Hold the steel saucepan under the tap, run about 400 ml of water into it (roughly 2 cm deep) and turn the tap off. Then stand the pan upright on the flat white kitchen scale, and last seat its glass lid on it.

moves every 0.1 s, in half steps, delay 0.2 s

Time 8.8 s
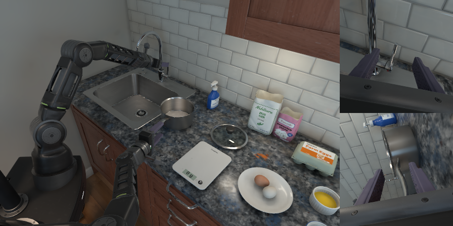C537 R486670446545516588493599485045e462630306 L486648570545544578585506448065e410582454

R486500531507516497500
R491498515
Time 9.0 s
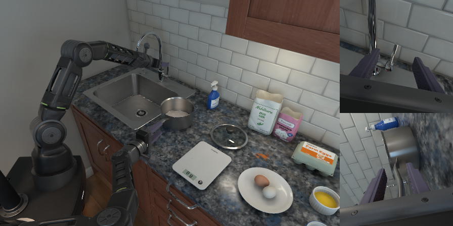C537 R485672450552513584493599489038e462634314 L486648570545544578585506448065e410582454

R496498502500502500500
hold
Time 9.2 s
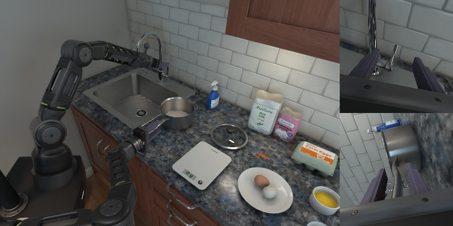C537 R484672454557511581494599491038e462636321 L486648570545544578585506448065e410582454

hold
R498498499500500500462
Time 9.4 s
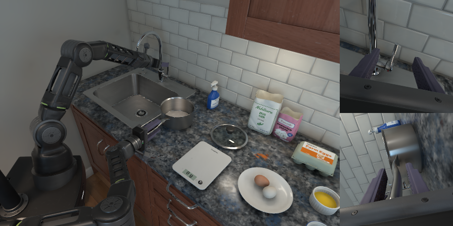C537 R483672455558511581494599491038e461637322 L486648570545544578585506448065e410582454

hold
hold
hold
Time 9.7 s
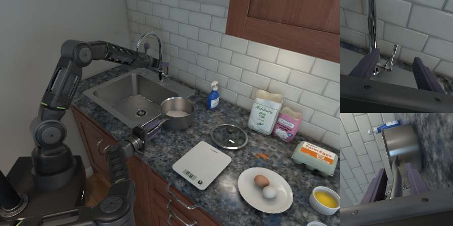C537 R483672455558511581494599491038e461636322 L486648570545544578585506448065e410582454

hold
hold
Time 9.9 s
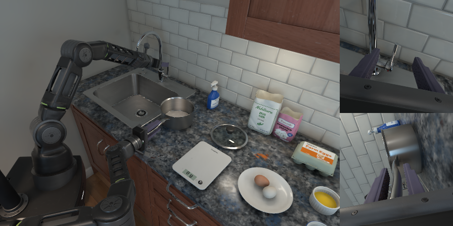C537 R483672455558511581494599491025e461636322 L486648570545544578585506448065e410582454

R497496498500500500500 L498498499500500500497
R495484501501500498500 L502504508
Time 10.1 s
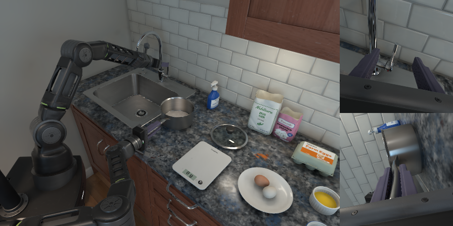C537 R483672455558510581494599492016e461637322 L486648570545544578585506448065e410582454

R489470510 L510510518
R479454527507496497500 L516518531501500498491
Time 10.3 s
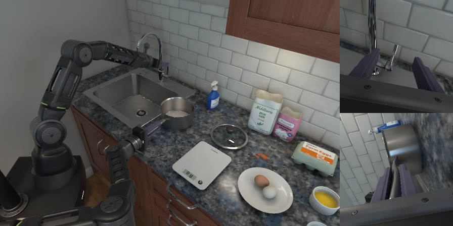C537 R483672455558510581494599492015e461637322 L486648570545544578585506448065e410583454

R465448547511490493500 L521522543501500498484
R455462567511486493500 L522526548
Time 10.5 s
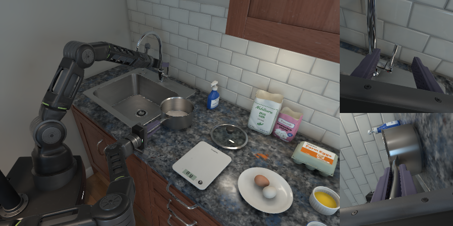C537 R483671456559513580492599489015e461634323 L487649572545544578585505448062e412585456

R443482580507484497500 L526526546500500500492
R438494584505482496500 L525526543
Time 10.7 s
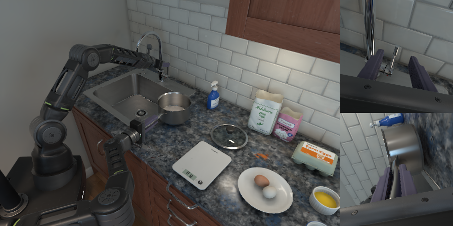C537 R479666461556511582494599491015e460632326 L490652578545544578585505448046e415590459

R438496584505482496500 L525522540503500499496
R441494583505482496500 L520516533
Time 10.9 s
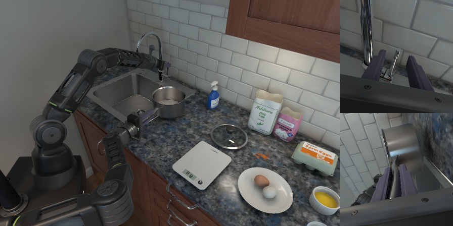C537 R475664468552510585494599492015e458632333 L492655582545544578585505448042e422597461

R438494584505482496500 L513512522500500500466
R439496582507484497500 L505504508
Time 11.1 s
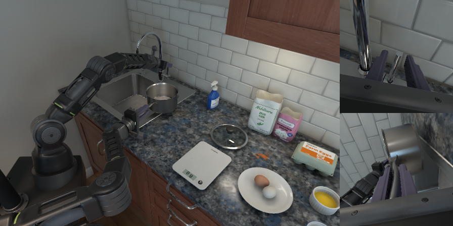C537 R467665480544511589495599491015e456633340 L496659588545544578585505448034e427605462

R439498582505484499500
R439502582505484499500
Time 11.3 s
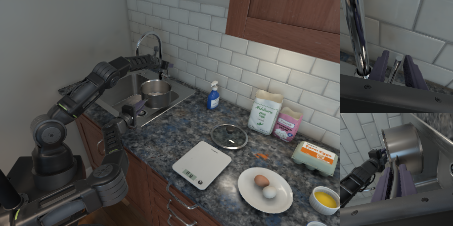C537 R460665490537511592496599490015e452633347 L497661591545545577585505448025e430612463

R441508579507486497500 L498496496
R449514570507490497500
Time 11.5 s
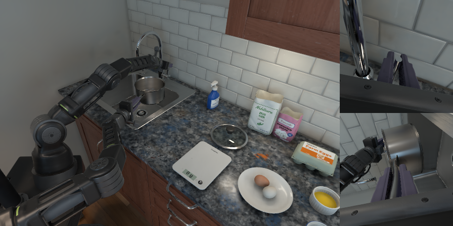C537 R454665500531512594496599489015e447635354 L498661591545545577585505448012e430613463

R456516558505494499500
R469514540505496499500
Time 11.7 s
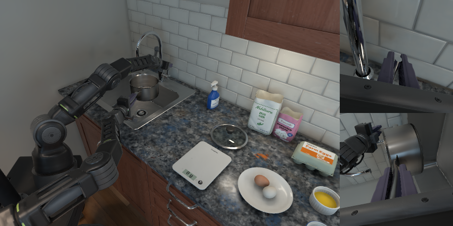C537 R449666507526511596496599489015e441638362 L498661591545545578585506448012e430613463

R479510523 L498496496501500498500
R493502508
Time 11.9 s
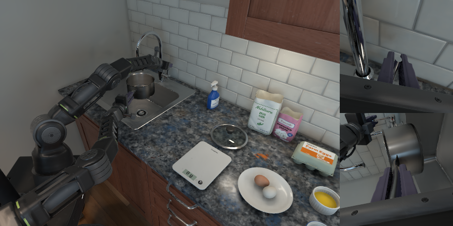C537 R444668515522511597497599489015e435641368 L498661591545545578585506448012e430613463

hold
hold
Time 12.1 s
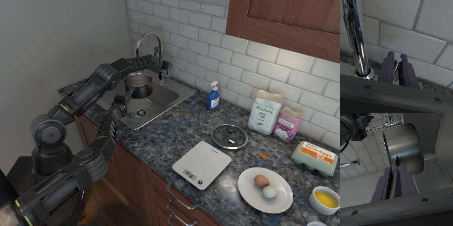C537 R440671520520512597497599489015e431643371 L498661591545544578585506448012e431613463

R498490496508500498500
R498490496509500496500
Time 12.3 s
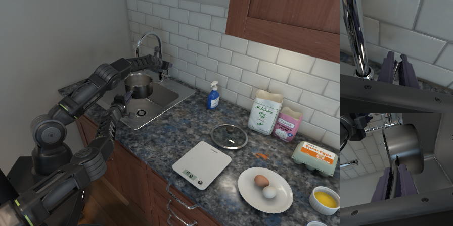C537 R440672520521512597497599489015e430643371 L498661591545544578585506448012e431613463

R498492496
R498492496507500500500
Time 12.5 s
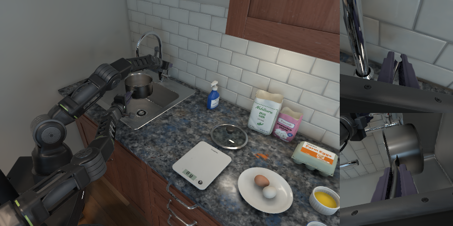C537 R440672520521511597497599489015e430643371 L498661591545544578585506448012e430613463

hold
R496492495508500498500
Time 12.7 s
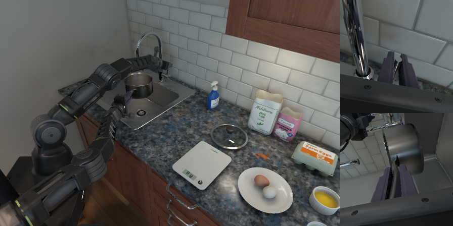C537 R440671520521510597498599490015e430644371 L498661591545544578585506448012e430613463

hold
hold
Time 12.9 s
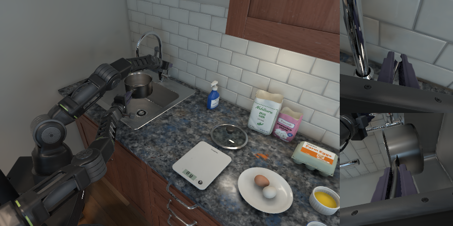C537 R440671520521510597498600490015e430644371 L498661591545544578585506448012e430613463

hold
R497490498508500498500
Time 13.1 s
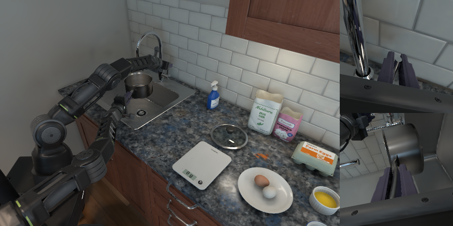C537 R440672520521509597498600491015e430645371 L498661591545544578585506448012e430613463

hold
hold
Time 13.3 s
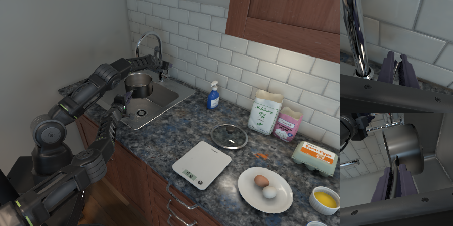C537 R440672520521510597498600491015e430645371 L498661591545544578585506448012e430613463

hold
hold
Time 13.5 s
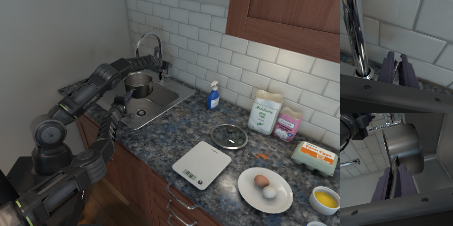C537 R440672520521509597498600491015e430645371 L498661591545544578585506448012e430613463

hold
L486496489499498495500
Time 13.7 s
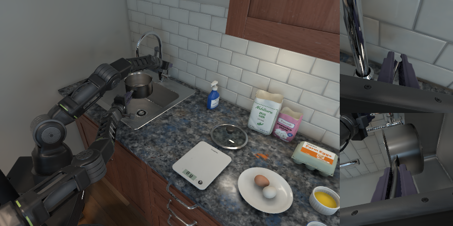C537 R440672520521509597498600491015e430645371 L498661591545544578585506448012e430613463

L477498479496496491500
L467504469491492488500
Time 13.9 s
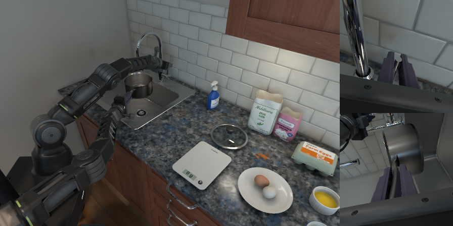C537 R440672520521509597498600491015e430645371 L498661591545544578585506448012e430613463

L462512463486492485500
L459518459482490480500
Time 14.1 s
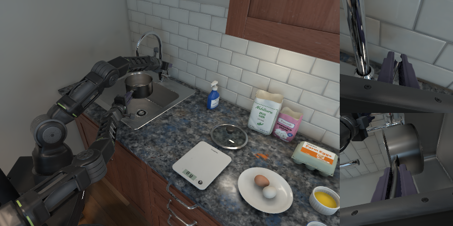C537 R441672520521509597498600491015e430645371 L497661590545542579586505449012e427608464

R496490495 L460524457479488476500
L468524464477488472500
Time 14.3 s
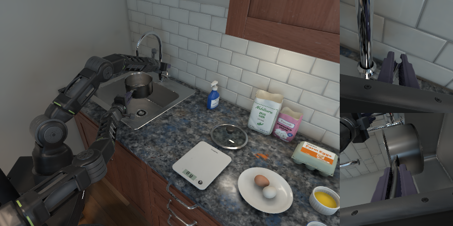C537 R440672520521509597498600491015e430645371 L494661588544542580587500452012e421603465

L475524471477490472500
L484516481482494480500
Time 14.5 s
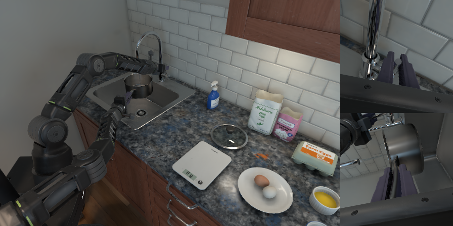C537 R440672520521509597498600491015e430645371 L491663584543541580590492457012e413600468

L490510489487502487500
hold
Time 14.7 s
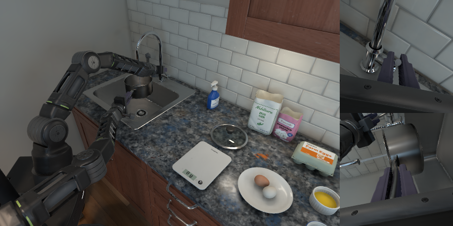C537 R440672520521509597498600491015e430645371 L488665581542542581591482462012e409598469

hold
hold
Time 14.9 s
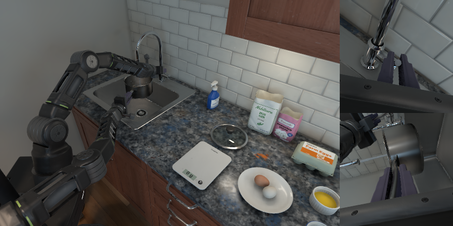C537 R440672520521509597498600491015e430645371 L488666581542542580591479464012e408598469

L496502495
hold
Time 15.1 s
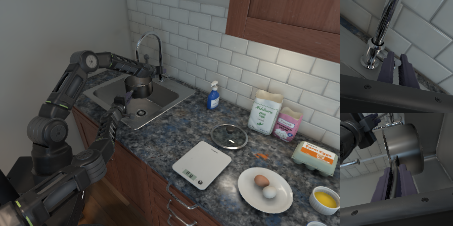C537 R440672520521509597498600491015e430645371 L488666581542542580591478463012e408598469

hold
hold
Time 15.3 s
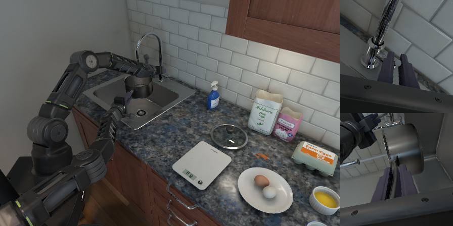C537 R440672520521509597498600491016e430645371 L488666581543542580590478463012e408598469

hold
hold
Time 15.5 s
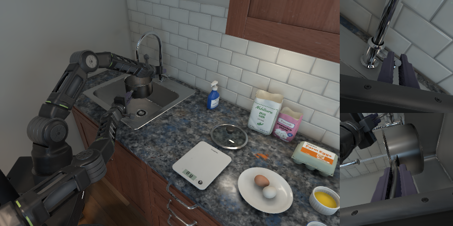C537 R440672520521509597498600491016e430645371 L488666580543543580590478463012e408598469

hold
hold
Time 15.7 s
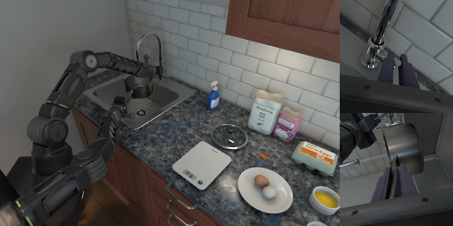C537 R440672520521509597498600491016e430645371 L488666580543543580590478463012e408598469

hold
hold
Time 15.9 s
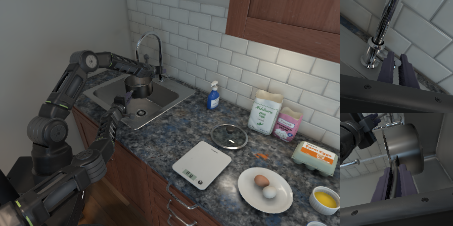C537 R440672520521510597498600491016e430645371 L488666580543543580590478463012e408598469

hold
hold
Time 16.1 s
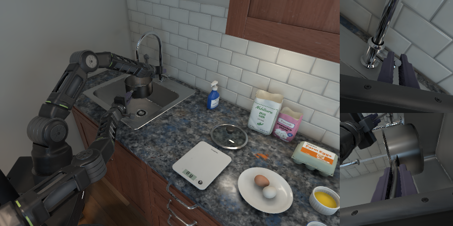C537 R440672520521510597498600491016e430645371 L488666580543543580590478463012e408598469

hold
hold
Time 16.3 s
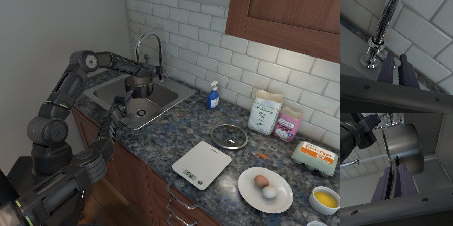C537 R440672520521510597498600490016e430645371 L488666580543543580590478463012e408598469

hold
hold
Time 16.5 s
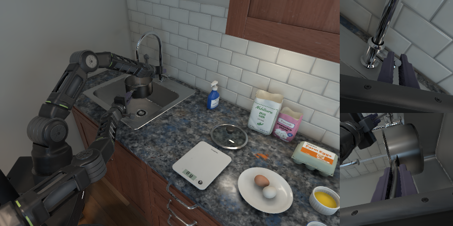C537 R440672520521510597498600490016e430645371 L488666580543543580590478463012e408598469

hold
hold
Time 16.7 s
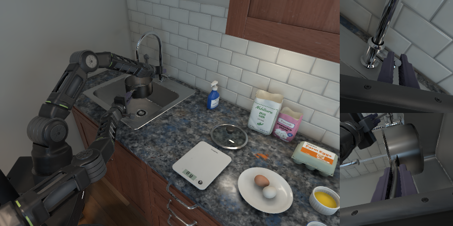C537 R440672520521510597498600490016e430645371 L488666580543543580590478463012e408598469

hold
hold
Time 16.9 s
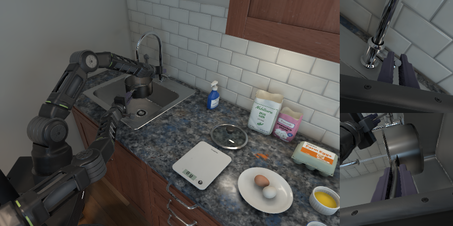C537 R440672520521510597498600490016e430645371 L488666580543543580590478463012e408598469

hold
hold
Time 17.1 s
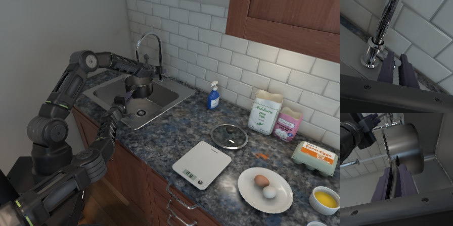C537 R440672520521510597498600490016e430645371 L488666580543543580590478463012e408598469

hold
hold
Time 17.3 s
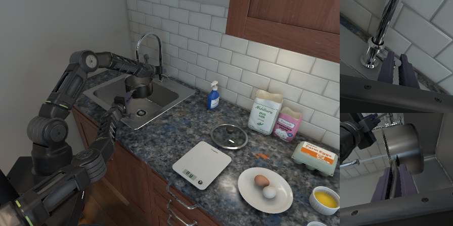C537 R440672520521510597498599490016e430645371 L488666580543543580590478463012e408598469

R496488495511500497500
hold
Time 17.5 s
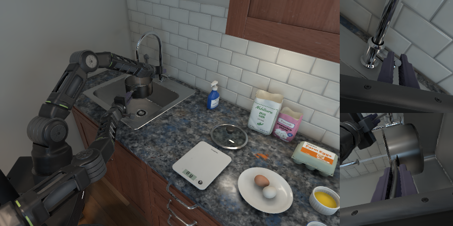C537 R440672520521510597498599490016e430644371 L488666580543543580590478463012e408598469

hold
hold
